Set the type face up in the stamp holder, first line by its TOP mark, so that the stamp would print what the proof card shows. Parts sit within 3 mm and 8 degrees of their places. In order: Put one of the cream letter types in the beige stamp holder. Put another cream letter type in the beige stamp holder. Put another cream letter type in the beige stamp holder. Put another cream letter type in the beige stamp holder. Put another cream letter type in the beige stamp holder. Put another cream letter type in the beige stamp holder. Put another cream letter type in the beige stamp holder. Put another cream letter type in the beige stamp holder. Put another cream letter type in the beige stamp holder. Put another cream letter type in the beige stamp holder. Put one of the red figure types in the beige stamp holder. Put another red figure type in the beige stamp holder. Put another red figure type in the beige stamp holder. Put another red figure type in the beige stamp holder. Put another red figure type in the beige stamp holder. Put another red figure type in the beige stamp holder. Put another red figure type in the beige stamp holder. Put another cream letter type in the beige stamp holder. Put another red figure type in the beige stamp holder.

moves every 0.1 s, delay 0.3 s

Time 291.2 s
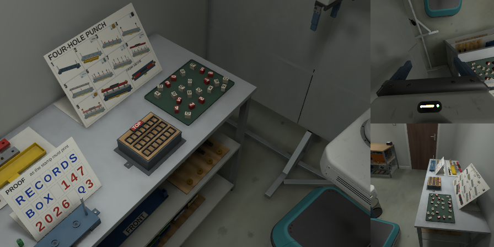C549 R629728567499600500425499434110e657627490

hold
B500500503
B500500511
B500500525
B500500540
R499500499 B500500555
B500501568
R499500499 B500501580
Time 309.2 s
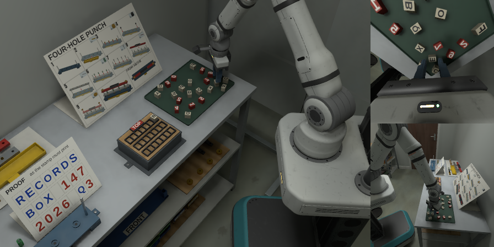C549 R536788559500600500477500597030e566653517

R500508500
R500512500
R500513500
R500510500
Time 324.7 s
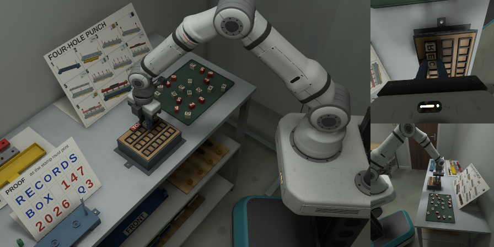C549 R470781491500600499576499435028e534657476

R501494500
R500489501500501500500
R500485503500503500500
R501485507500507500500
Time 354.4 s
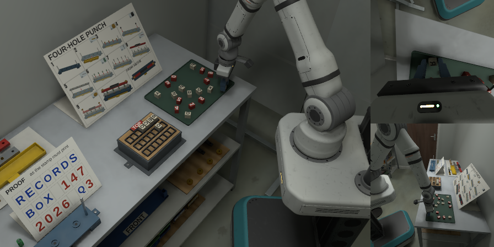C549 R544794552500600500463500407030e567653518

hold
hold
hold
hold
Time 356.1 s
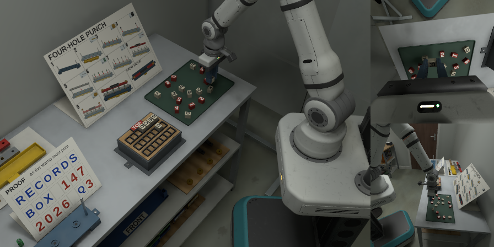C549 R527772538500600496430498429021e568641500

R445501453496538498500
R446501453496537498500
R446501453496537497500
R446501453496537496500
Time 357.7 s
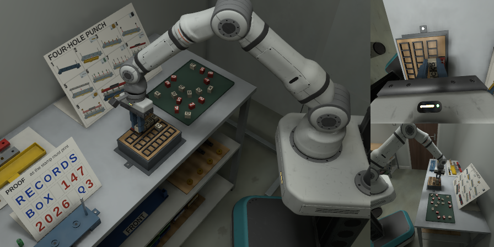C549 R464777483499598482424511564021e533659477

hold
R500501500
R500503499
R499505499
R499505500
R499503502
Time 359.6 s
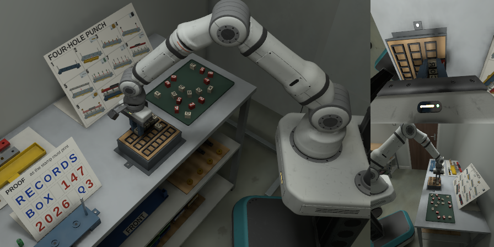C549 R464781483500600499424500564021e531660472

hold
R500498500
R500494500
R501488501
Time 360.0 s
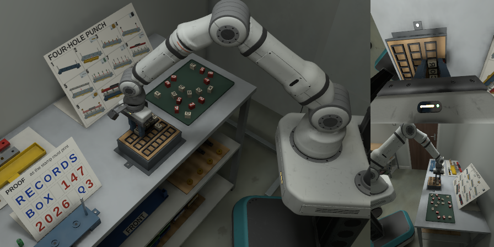C549 R464781483500600499424500564030e531660472

R503484502500499500500
R509485506500497499500
R518492513500493499500
R528497521500489500500
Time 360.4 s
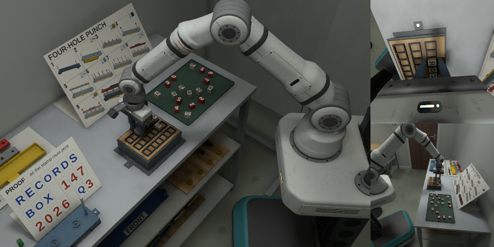C549 R464778483500600499424500564030e532659472

R539499529500485500500
R546501534501483500500
R548504537501482500500
R548509536500482500500
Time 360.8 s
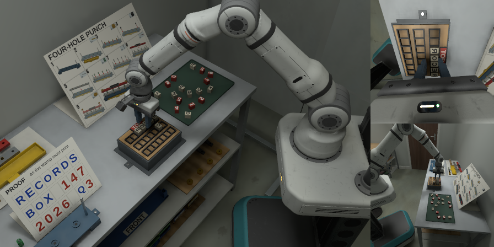C549 R471775489500600499417501556030e538654474

R547517535500482499500
R542523531500484499500
R532525523500488499500
R521522515501492500500
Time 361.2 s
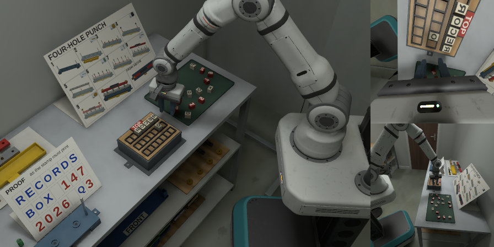C549 R492777504499600500406500533030e547647482

R511514508501495500500
R504506503
hold
R500500500
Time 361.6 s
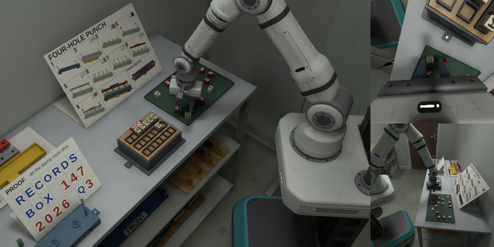C549 R506787515500600500401500514030e549649491

hold
hold
R501503500
R501508500500501500500
R501512500
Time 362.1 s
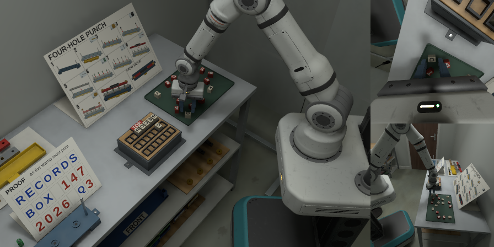C549 R507788515500600500401500513030e548650492

R500513500
R500510500
R500506500
R501503500
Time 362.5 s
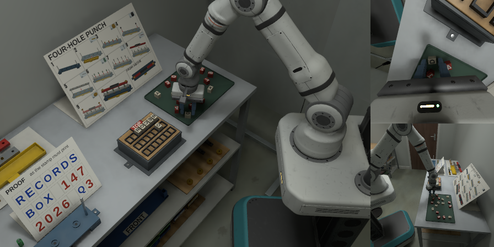C549 R508792515500600500401500514030e546652493

hold
R500500500
R500500500500500500470
hold
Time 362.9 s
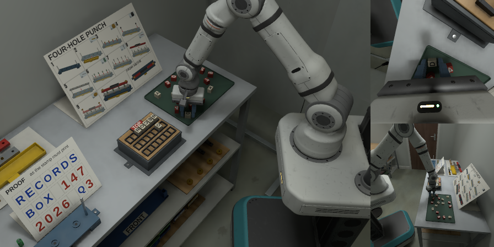C549 R508795515500600500401500513030e545654494

hold
hold
hold
hold
R500496500
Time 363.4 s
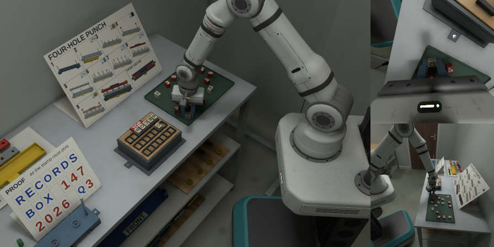C549 R508795515500600500401500513021e545654494

R500490500
R499479500
R497468498500501500500
R491461493499504500500
R484460487498506500500
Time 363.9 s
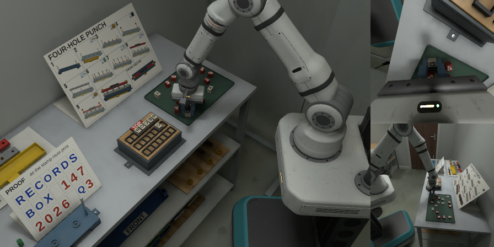C549 R508792515500600500401500513021e546653493

R473469479497509500500
R465481473496512500500
R459491469495514499500
R458497468495515499500
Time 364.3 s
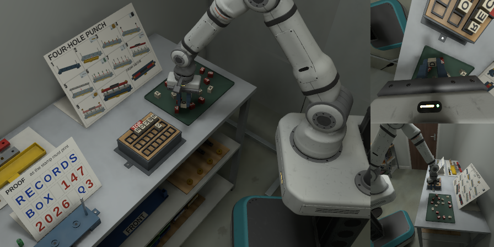C549 R502775511500600498402500520021e553645487

R458500467495515500500
R457501467495514500500
R458501467495514499500
R460501469495514499500
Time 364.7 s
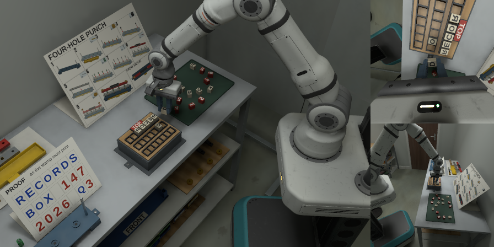C549 R485772498500600492409504540021e547647481

R467500474496512499500
R475501480497509499500
R485507488498506500500
R493512494
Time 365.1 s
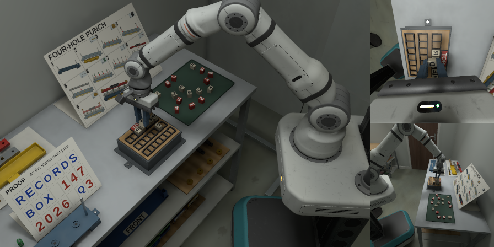C549 R467772484500599485419509558021e537655476

R497511498
R499507500
hold
R501501501
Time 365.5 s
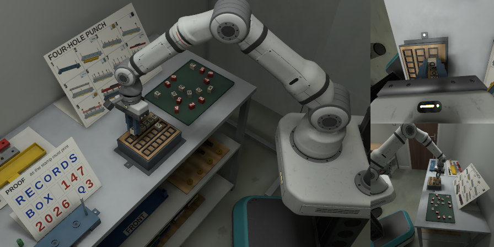C549 R461776479499598482424511564021e532660474

hold
R500500500
hold
hold
R500501500
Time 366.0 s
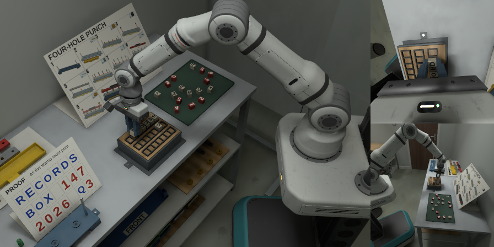C549 R461777479499598482424511564021e531661475

R500503500
R500505500
R500504501
R500502503
R500501502504500500500
R500503500509500500500
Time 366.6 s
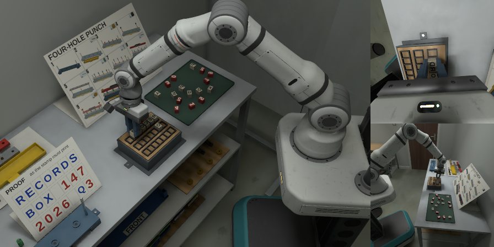C549 R461778479499598482424511564021e530662475

R500504499511500499500
R500504499510500499500
R500502499507500500500
hold
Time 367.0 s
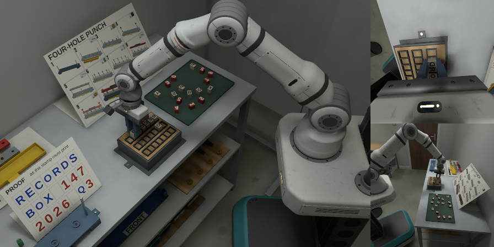C549 R461780480499599489424507564021e530662473

R500500500
hold
R500500500500500500510
R500500500500500500509
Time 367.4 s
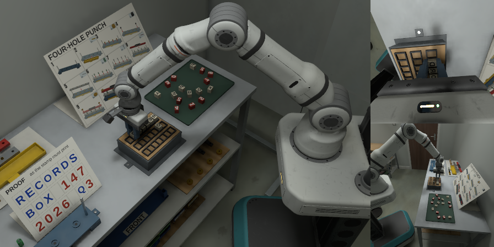C549 R461781479500600499423500564021e530662470

hold
hold
hold
R500496500
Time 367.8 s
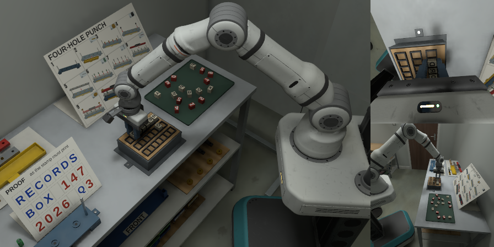C549 R461781479500600499424501564029e530662470

R500491500
R501487502500501500500
R503485504
R508489513500502500500
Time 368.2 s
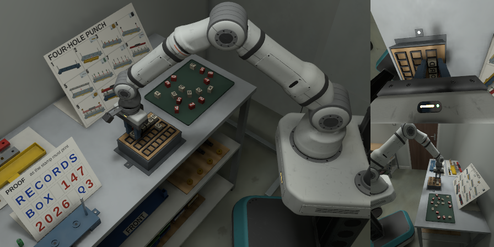C549 R460780479500600499424501564030e530661470

R513495525500504500496
R519499538500506500500
R524500548500507500500
R528499553500508500500
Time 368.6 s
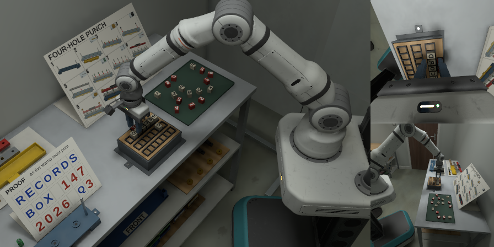C549 R463775484500600499425501566030e533658471

R530500555501508499500
R530502556501508499500
R529506556501509500500
R528513555500509500500
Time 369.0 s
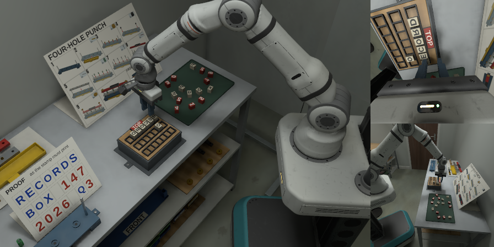C549 R474775505500600499433501574026e538655481

R527521552500508500500
R522525543501506500500
R517525531501504500500
R510518518501503500500
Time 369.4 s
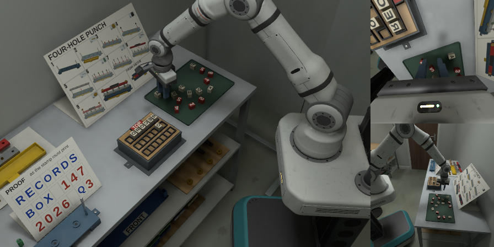C549 R486779529500600499443501582026e543655494

R504510508
R501504502
R500501501500500500500
hold
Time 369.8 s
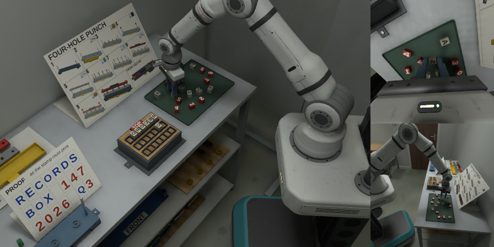C549 R492788540500600500449500586026e544661504

hold
R500501500500500500504
R499502500
R499505500
R499507500
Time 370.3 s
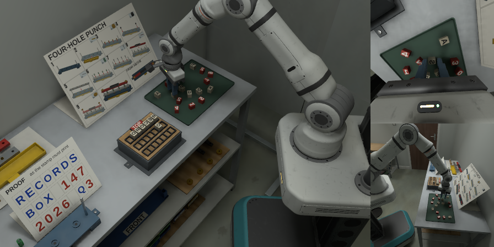C549 R493789541500600500449500586026e543662504

R500509500
R501510500
R501509500
R500506500
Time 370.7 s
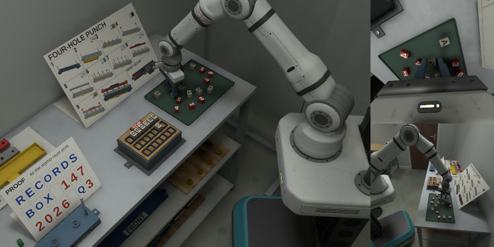C549 R492791541500600500449500586030e542663505

hold
hold
R500500500500500500470
hold
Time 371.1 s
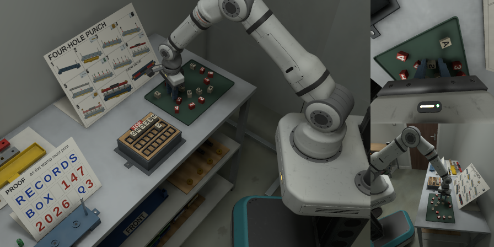C549 R492794541500600500449500586030e541666506

hold
hold
hold
hold
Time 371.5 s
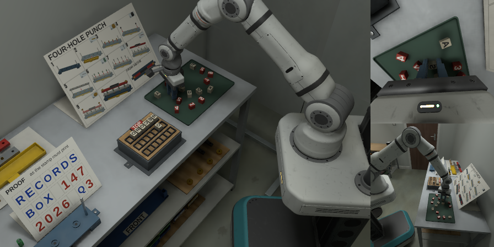C549 R492795541500600500449500586022e541666506

R500496500
R500490500
R500479499
R499467497
R494460489499499500500
R489460479498497500500
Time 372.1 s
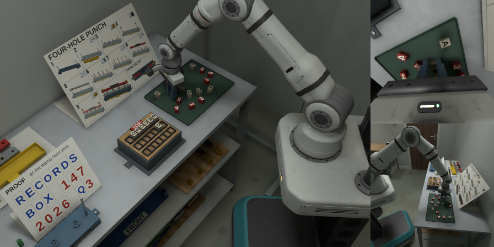C549 R492793541500600500449500586021e542665506

R482470466497495500500
R476482456497494500500
R472492450496493500500
R472497448495493501500
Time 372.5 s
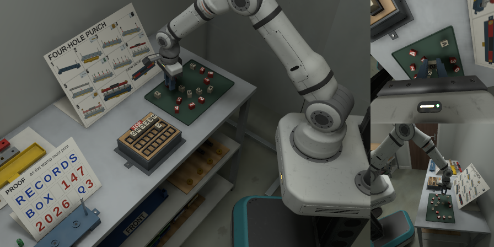C549 R490777536500600499447501585021e546656499

R472500447495493501500
R472500446496492501500
R471500446496492501500
R472500447495493501500
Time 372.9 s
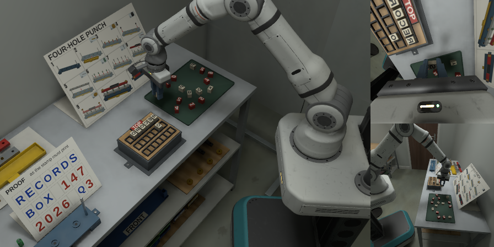C549 R478772515500600493439505579021e542654489

R473500449495493502500
R475500453496493502500
R481500463497495501500
R486501474497497501500
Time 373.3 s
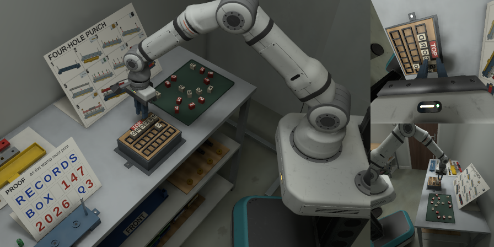C549 R466772492500599487430509571021e536657479

R492506486498498501500
R497511494
R500511499
R500507500
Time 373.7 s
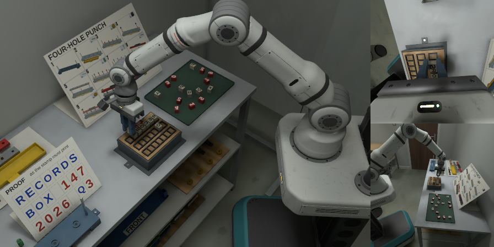C549 R457772475499598482424511564021e531661472

hold
R500501500
hold
hold
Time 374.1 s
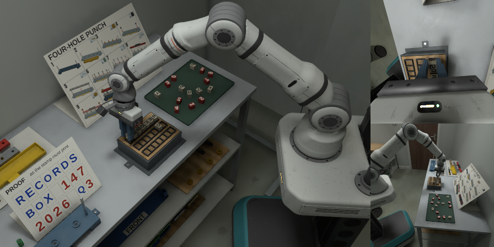C549 R456777474499598481424511564021e529663472

hold
R500501501
R500503501
R500505501501500500500
R500504502
R500502503501499500500
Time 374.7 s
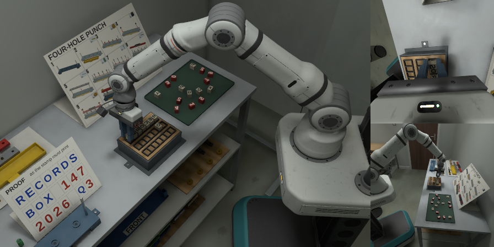C549 R456777474499598482424511564021e529663472

R500501502505499500500
R500503501509500500500
R500504500511500500500
R500504500510500500500
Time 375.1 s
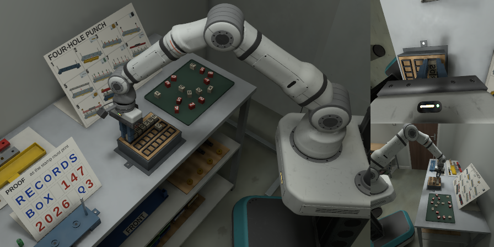C549 R456779475499599483423510563021e528664472

R500503500507500500500
hold
R500500500
hold
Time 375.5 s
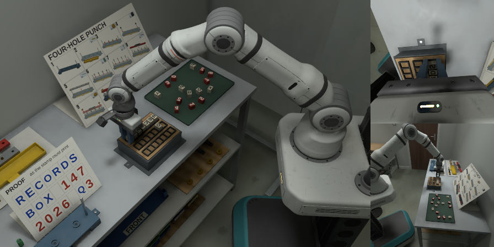C549 R456780474500600498423501564021e528664468

R500500500500500500510
R500500500500500500509
hold
hold
hold
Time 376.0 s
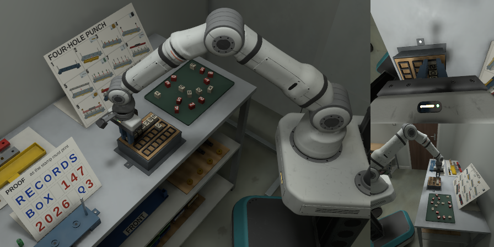C549 R456781474500600499424500564021e528664467

R500497500
R500492500
R501487501500499500500
R503485503500497500500
R508488510500490499500
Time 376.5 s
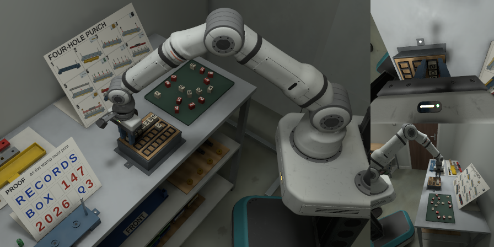C549 R456780474500600499423500564030e528664467

R515494519500482499500
R522499530500472500500
R529500538500463500500
R533499543500458500500
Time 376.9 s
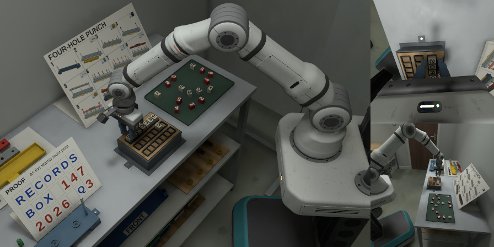C549 R458775476500600499419501559030e530660468

R534499545500456500500
R535501545501456500500
R535503545501456500500
R534506546500455499500
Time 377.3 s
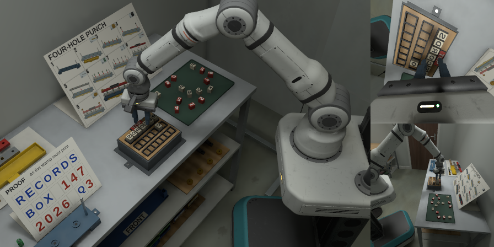C549 R469775492500600499401500511030e537655476

R534510546500455499500
R535514545501455499500
R535516545501455499500
R534516544500456500500
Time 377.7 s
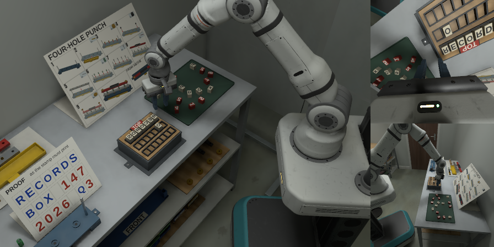C549 R484776511500600499415499447030e544651486

R532516542500458500500
R527515535501465500500
R520513526501474499500
R513509516501484499500
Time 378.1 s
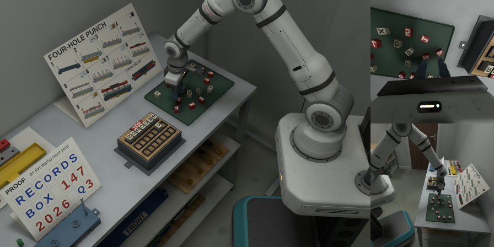C549 R499783531500600499466499406030e548653498

R506504508500492500500
R502501502500497500500
hold
hold
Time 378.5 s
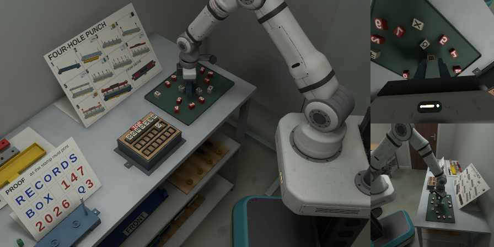C549 R509788543500600500506500400030e551656507

R500500500
hold
R500502500
R500505499
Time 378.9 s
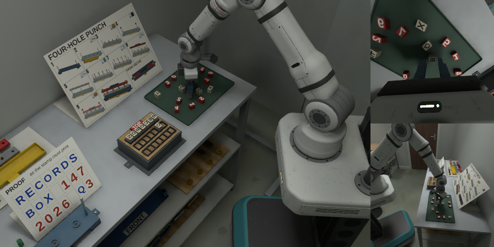C549 R509789544500600500509500400030e551656507

R500509499
R500512499500499500500
R500511500
R500508500
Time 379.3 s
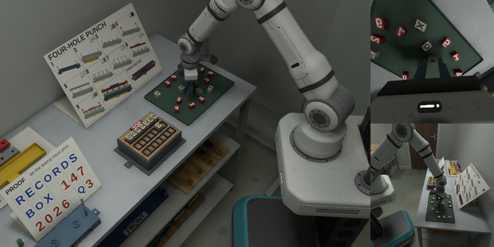C549 R509790543500600500508500400030e551657507

R500504500
hold
hold
R500500500500500500470
